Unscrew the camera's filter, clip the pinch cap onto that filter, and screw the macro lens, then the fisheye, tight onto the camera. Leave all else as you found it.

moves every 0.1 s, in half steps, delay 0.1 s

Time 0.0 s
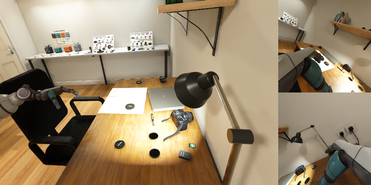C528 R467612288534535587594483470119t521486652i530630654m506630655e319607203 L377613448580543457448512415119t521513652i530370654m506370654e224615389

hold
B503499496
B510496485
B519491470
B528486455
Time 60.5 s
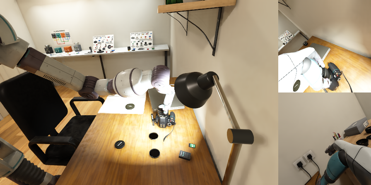C528 R477612218583535543551483415119t521486652i530630654m506630655e310607250 L532625421489599495457491410029t521475653i522406655m508445593e421593442

L500500500500500500500i500504500
hold
Li500505499
hold
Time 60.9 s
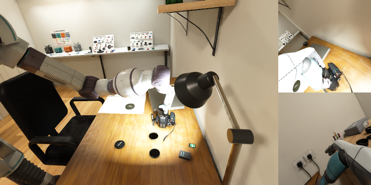C528 R477612218583535543551483416119t521486652i530630654m506630655e310607250 L532625422489599495457491410028t521475653i522407655m508445593e421593442

Li499505499
hold
L499498498t500504500i499499500
L500492496t500508500i499495500
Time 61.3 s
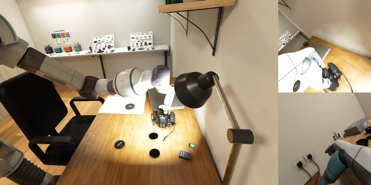C528 R477612218583535543551483416119t521486652i530630654m506630655e310607250 L532625422489599495457491410028t521475653i522409655m508445593e421593442

L500486496t501510500i499490500
L501482497i499490499
L495484504497512499500t500504500i499492499
L489486514493532494500i500497500
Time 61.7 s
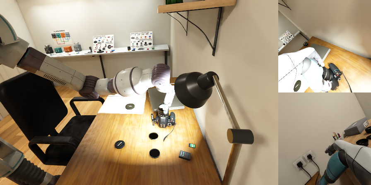C528 R477612218583535543551483415119t521486652i530630654m506630655e310607250 L532623421489599495456491410043t522485653i521397654m508445593e421592443

L485492525490560492500i501501501
L485496525486590489500e421494606
L486500522485608487500e413482619
L486500522484614485500i500501500e416472615
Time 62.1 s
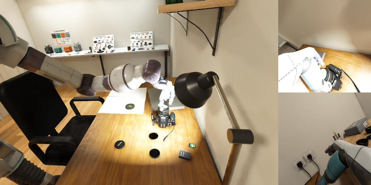C528 R477612218583535543551484416119t521486652i530630654m506630655e310607250 L530621424491599494425489434045t521486653i521397655m508445593e412592455

L487500519485608482500e429466596
L489498518485598482500e449464576
L491498515486590484500e470460560
L493502510490586487500e496440559
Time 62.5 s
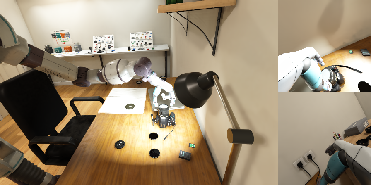C528 R477612218583535543551483416119t521486652i530630654m506630655e310607250 L527621428496600491401497512044t521486653i521398655m508445593e397583478

L499498503492584488500e522416558
L500498504493584490500e540420539
L502500504492582493500
L501500502494582492500
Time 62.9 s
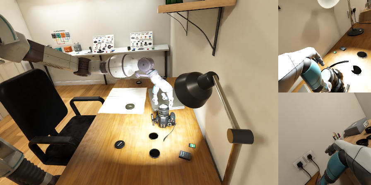C528 R477612218583535543551483415119t521486652i530630654m506630655e310607250 L526621429498599490425505566044t521486653i521398655m508445593e404570485

L502502499494584492500
L502502499496592491500
L501506497496598491500e597472438
L500508496498606490500
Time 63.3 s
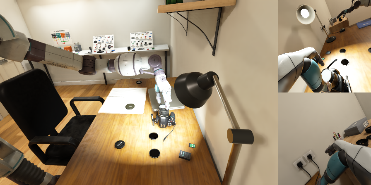C528 R477612218583535543551483415119t521486652i530630654m506630655e310607251 L526622429499599488478512597044t521486653i521398655m508445593e418568475

L501508497499608489500
L501506497499596492500
L499506498500574496500
L500502500502540499500
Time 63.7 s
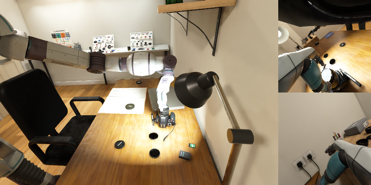C528 R477612218583535543551483415119t521486652i530630654m506630655e310607251 L526624428499599487540513591044t521486653i521398655m508445593e433562464

L500500500503516501500
hold
L499500498503500501500
L500500500
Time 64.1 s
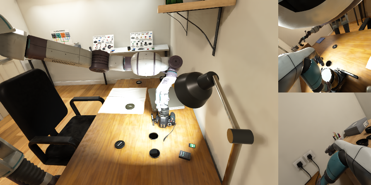C528 R477612218583535543551483415119t521486652i530630654m506630655e310607250 L526624428498599487556512582044t521486653i521398655m508445593e438559458

hold
Lt500498500i500502500
L504502500t500494500i500505500
L507504501501498502500t500491500i500508500
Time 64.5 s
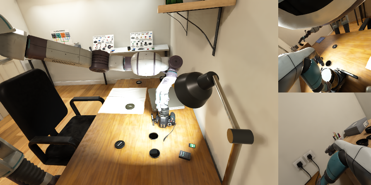C528 R477612218583535543551483416119t521486652i530630654m506630655e310607250 L526624428497599488556511582042t521484653i521400655m508445593e438559458

L507502501501496502500t500501500i500505500
L503502501500496500500t500502500i500505500
L500500500500496500500t500499500i500502500
L498500501500496500500t500494499i500505499m500500498
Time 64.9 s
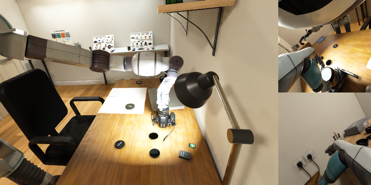C528 R477612218583535543551483416119t521486652i530630654m506630655e310607250 L527625428497599488553511584037t521483653i522406655m508445593e439559457

L500500500500496500500t501489499i501508499m501501496
L500500500500494500500t500499500i500501500m500500501
L499500498501484502500t500497500i500503500m500500501
L500502500502472504500t501492499i501507499m500500498
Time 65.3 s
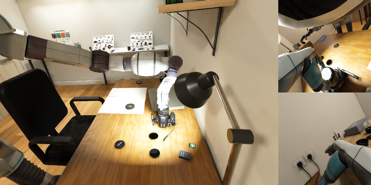C528 R477612218583535543551484416119t521486652i530630654m506630655e310607250 L527624428497599489548511587034t521481653i522408655m508446592e437560459

L500502500500458504500t501489499i501509499m500500496e463518539
L500500500500446504500m500500496
L498500501501444506500t500488499i501510499m500500496
L498500501500452504500m500500496
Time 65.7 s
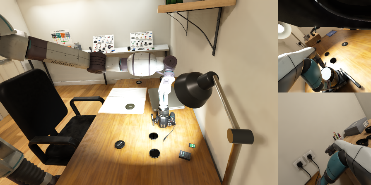C528 R477612218583535543551483416119t521486652i530630654m506630655e310607250 L527624428496599489516511598032t521480653i522410655m508446587e429564467

L500500500499472503500t501489499m500500496
Lm500500496
L500500500499498498500
L500502500m500499497
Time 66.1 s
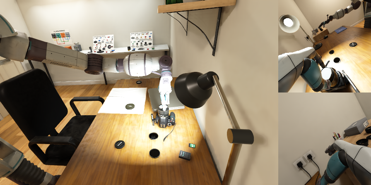C528 R477612218583535543551483416119t521486652i530630654m506630655e310607250 L527624428497599488503512599031t521480653i522410655m509446582e425566470

hold
hold
hold
L500500500501480502500
L498500501502458504500
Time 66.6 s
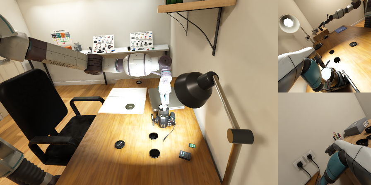C528 R477612218583535543551483415119t521486652i530630654m506630655e310607250 L528624428497599488502512599032t521480653i522410655m509445580e424567471

L496502502501432506500
L497500499501416508500e416518558
L497500499501410508500
L497500499501414506500
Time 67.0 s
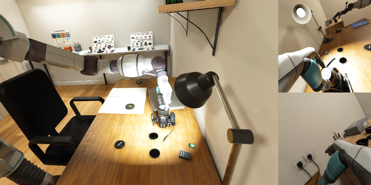C528 R477612218583535543551483416119t521486652i530630654m506630655e310607250 L527624429497599489454508589032t521479653i522410655m509445580e410570481

L497502499499416507500e436518529
L499502498499418507500e443546500
L498500496501418506500e450578468
L498500496503414507500e459598439
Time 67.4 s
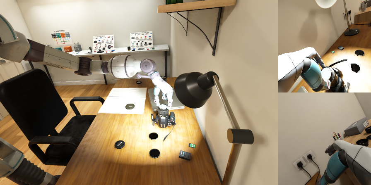C528 R477612218583535543551483416119t521486652i530630654m506630655e310607250 L527624429497599488413503548032t520479653i522409655m509445580e398578482

L500500500504410509500e475586435
L500500500504406509500
L500500500505404511500
L499500498505402511500
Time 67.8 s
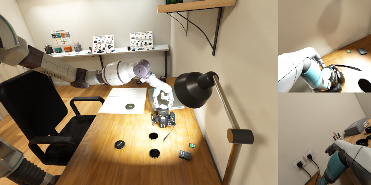C528 R477612218583535543551483416119t521486652i530630654m506630655e310607250 L527624429498599487401496487032t520479653i522409655m509445580e396592469

L499500498506400513500
L498500496506400513500
L500498496506404513500t502491499i501510498m500500499
L500498496508416512500
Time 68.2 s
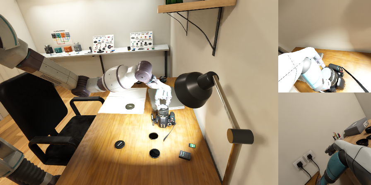C528 R477612218583535543551483415119t521486652i530630654m506630655e310607251 L527625429499599486433489427032t521479653i522409655m509445580e405599452

L500500496507434510500e552498437
L501500497505462506500
L499500498
hold
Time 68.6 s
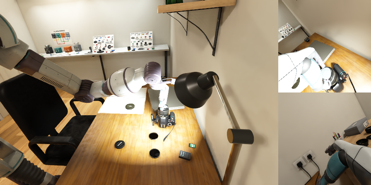C528 R477612218583535543551484415119t521486652i530630654m506630655e310607250 L527625429498599488466488407032t521479653i522409655m509445579e412599443

hold
hold
L502498499
L500496500
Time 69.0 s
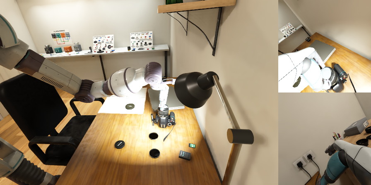C528 R477612218583535543551483415119t521486652i530630654m506630655e310607250 L527624429498599488466488407032t522479653i522409655m509445579e412599443

L500494500
L500494500
L501494502
L501494502
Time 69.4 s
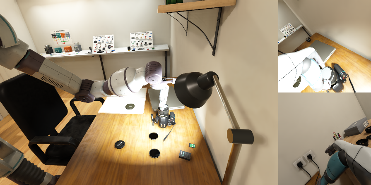C528 R477612218583535543551483415119t521486652i530630654m506630655e310607250 L527623429498599488466488407032t522479653i522409655m509445579e413598443

hold
hold
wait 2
Lt500490499i501511499
L499492498
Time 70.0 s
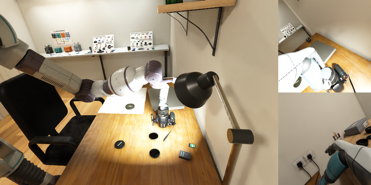C528 R477612218583535543551483416119t521486652i530630654m506630655e310607250 L527623429498599488466488407032t522479653i522409655m509445579e413598443

L497480497
L485472487502508499500
L467478471503520497500t500491499i501509498
L447486452505530496500t500492499i501508498
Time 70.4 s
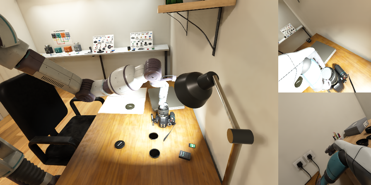C528 R477612218583535543551483416119t521486652i530630654m506630655e310607250 L525619427498599489462489408032t522479653i522409655m509445579e411599445

L435488439506538495500e448518530
L424494429508544494500t500490499i501510499e441516535
L415504420509550496500e434516539
L410518413509554496500i501511498e431518536
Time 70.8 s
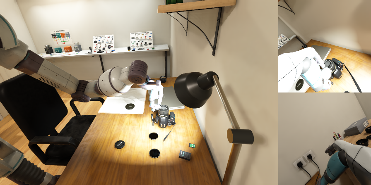C528 R477612218583535543551483416119t521486652i530630654m506630655e310607250 L514617417500600494441496419032t522479653i522409655m509445579e403601450

L407526412509556496500t500489499e433514537
L407532411510554498500e436510533
L407534412511554499500e442504531
L409536412511554499500e450500529
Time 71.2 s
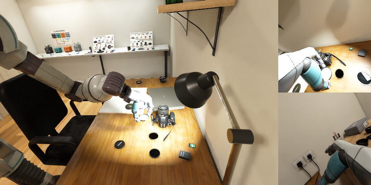C528 R477612218583535543551483416119t521486652i530630654m506630655e310607250 L493622397503600503413504451032t521480653i522410654m509445579e386604459

L407540412510556502500
L407538412510556502500
L408536414512554501500
L408540414512554503500e481500511
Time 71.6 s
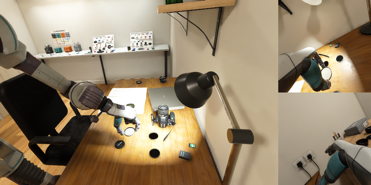C528 R477612218583535543551483416119t521486652i530630654m506630655e310607250 L474629380506599511401507488032t521480653i522410654m509445579e378605462

L413540414511552506500e492498506
L421540422511548506500e496500502
L426538430510544507500e498504495
L439538442507536506500e499506494
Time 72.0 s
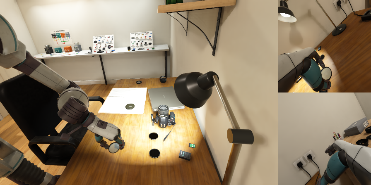C528 R477612218583535543551483416119t521486652i530630654m506630655e310607250 L457637363509598518403504524032t521480653i522410654m509445579e377605462

L453534455506528504500e499504494
L472534473503518503500
L488536488
L498528496499502503500
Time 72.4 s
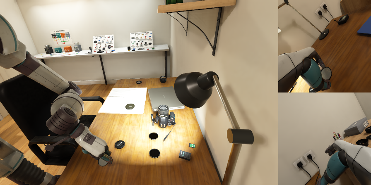C528 R477612218583535543551483415119t521486652i530630654m506630655e310607250 L448644355510597521408501540032t521480653i522410654m509445579e376606461

L500514500
hold
hold
hold
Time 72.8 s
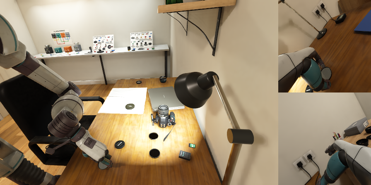C528 R477612218583535543551483416119t521486652i530630654m506630655e310607250 L448647355509597521409500540032t521480653i522410654m509445579e376606461

L500502500
L500506500
L500510500
L500512500
L500512500
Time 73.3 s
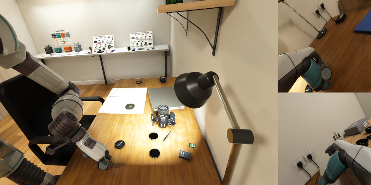C528 R477612218583535543551483416119t521486652i530630654m506630655e310607250 L448648355509597520409500540032t521480653i522410654m509445579e375607461

L500512500
L500512500
L500512500
L500510500
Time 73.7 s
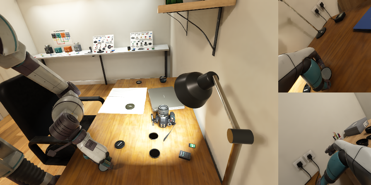C528 R477612218583535543551483416119t521486652i530630654m506630655e310607250 L448651355509598520409500540032t521480653i522410654m509445579e374607461

L500500500
Lt502489499i501509499
hold
hold
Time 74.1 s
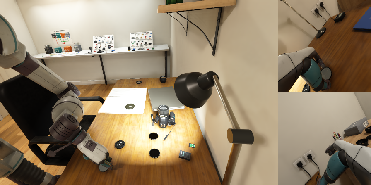C528 R477612218583535543551483416119t521486652i530630654m506630655e310607250 L448651355509598520409500540032t521480653i522410654m509445579e374607461

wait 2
Lt501492499i501508499
L500500500502500499500t500497500i500503500
Lt500501500i500499500
hold
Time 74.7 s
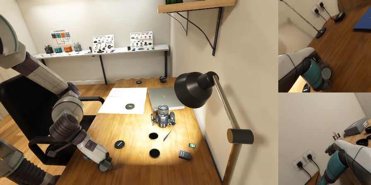C528 R477612218583535543551483416119t521486652i530630654m506630655e310607250 L448651355509597521409500540033t522480654i522409655m509445579e374607461

L502500499t500501500i500499500
L502498499t500501500i500499500
L501488502496500502500t500503500i500497500
L501478502492500501500t500506500i500492500m500501504
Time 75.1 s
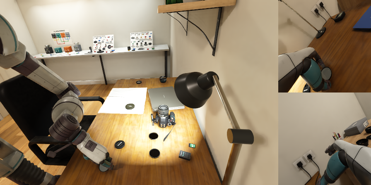C528 R477612218583535543551483416119t521486652i530630654m506630655e310607250 L448651355509597521409500540035t521482654i522407655m509445579e374607461

L502474504483500506500t500504500i500493500m500501508
L500476504474502510500t500501500m500502509
L501478506471502509500t500499500m500500508
L501484506476500506500m500499506
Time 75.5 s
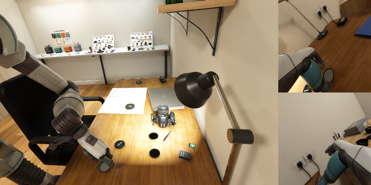C528 R477612218583535543551483416119t521486652i530630654m506630655e310607250 L448645355505600508409501541042t521486654i522400655m509447588e372603467

L501492502486500504500t500499500
hold
L499500498m500500501
hold
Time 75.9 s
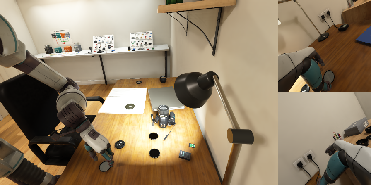C528 R477612218583535543551483416119t521486652i530630654m506630655e310607250 L448644355503600499409503541042t521485654i522400655m509445592e371602470

hold
hold
Li500499500
Lt500507501i499491501
Lt500517501i500481501
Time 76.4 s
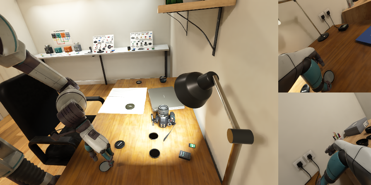C528 R477612218583535543551483416119t521486652i530630654m506630655e310607250 L448644355503600499409503541042t521485654i522399655m509446593e371602470

Lt500524499i500476498
Lt500521497i501482496
hold
Li500494498
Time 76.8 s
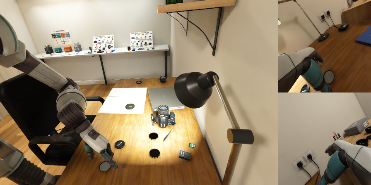C528 R477612218583535543551483416119t521486652i530630654m506630655e310607250 L448644355503600499409503541081t521512652i522376654m509446593e371602470

hold
hold
hold
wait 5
L505494511500502500500t500493501i500504501
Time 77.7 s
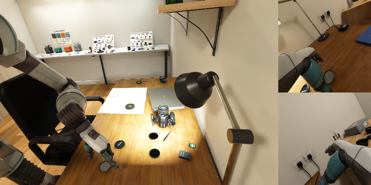C528 R477612218583535543551483416119t521486652i530630654m506630655e310607250 L448644355503600499409503541084t521514652i522373654m509446593e371602470

L509488520500504500500t500489501i500507501
L513482529500506500500t500488501i500508500
L513484534501508502500t500489500i500507499e515466537
L517482538501508502500t500489500i500506498e515460542
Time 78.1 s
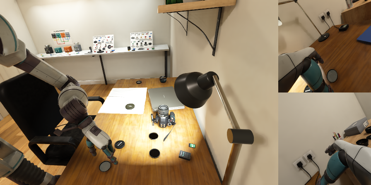C528 R477612218583535543551483416119t521486652i530630654m506630655e310607250 L450641360503600500411503545064t521500653i522385655m509446593e373597475

L519484542501510502500t500489500i500506499e511456543
L522488549499512503500t500491498i499508500e506452548
L524498557501512502500t501490492i500509496e503448551
L525506559501512502500t502489485i501510490
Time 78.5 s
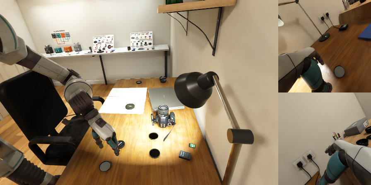C528 R477612218583535543551484416119t521486652i530630654m506630655e310607250 L454639369502600500414501551048t522488652i521394654m509446593e374590482

L526510556500514500500t500498495i501505492
L524518553499512503500t500500497i501504492
L522522547499512503500t500498496i500502497
L517524538500510500500t500497495i501503495
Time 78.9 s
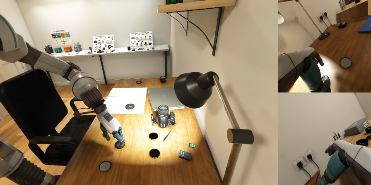C528 R477612218583535543551483416119t521486652i530630654m506630655e310607250 L459642381501600500419500559035t523481642i523404643m509446593e374579492

L512522532500508500500t501499497
L509522524t501500498
L508520518500502500500
L504522509500502500500
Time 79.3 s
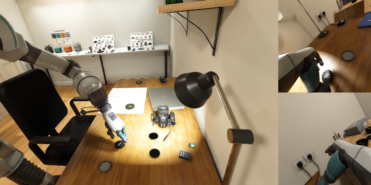C528 R477612218583535543551483416119t521486652i530630654m506630655e310607250 L462646387501600500422500562033t524479637i524406639m509446593e373576494

L502520504
hold
hold
L500500500
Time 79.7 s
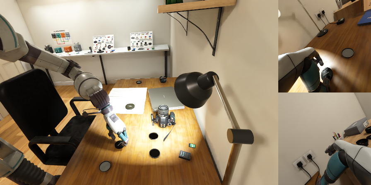C528 R477612218583535543551483416119t521486652i530630654m506630655e310607250 L462649387501600500422500563033t524479637i524406639m509446593e373576494

hold
L500502500
L502504499500498500500
L503508501500496500500
L503512501500494500500
L503512501
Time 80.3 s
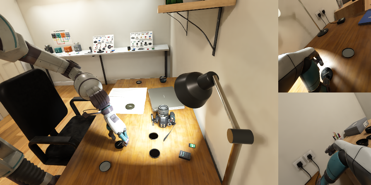C528 R477612218583535543551483416119t521486652i530630654m506630655e310607250 L462650387501600500421500561033t524479637i524406639m509446593e373578493

L502510499500496500500
L502510499
L502512499
L500512500
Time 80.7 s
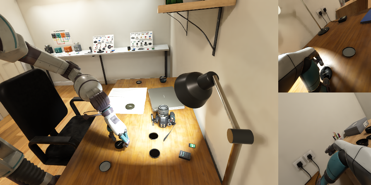C528 R477612218583535543551483416119t521486652i530630654m506630655e310607250 L463652387500600500419500559033t524479637i524406639m509446593e372579492

L500512500
L500512500
L500512500
L500512500
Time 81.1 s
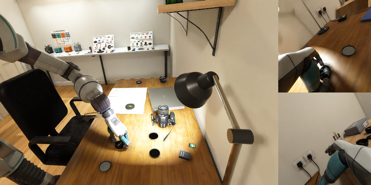C528 R477612218583535543551483416119t521486652i530630654m506630655e310607250 L463655387500600500419500559033t524479637i524406639m509446593e372580492

L500500500i500499500
hold
Lt499500501
hold
